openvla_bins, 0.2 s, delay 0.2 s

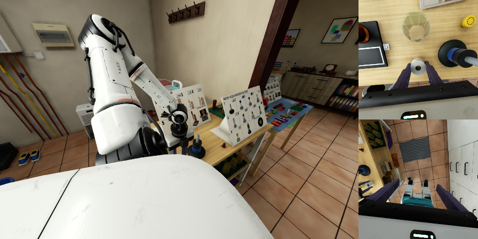R 283 116 97, 0 84 53, 23 52 -82, 128. L 0 197 586, 0 84 54, 81 -32 49, 47. Base. Head 77 32. Camera 523, 0 -84 -54

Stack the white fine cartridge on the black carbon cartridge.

128 128 128 128 128 128 255 142 97 124 129 117 120 83 128 128 128 128 128
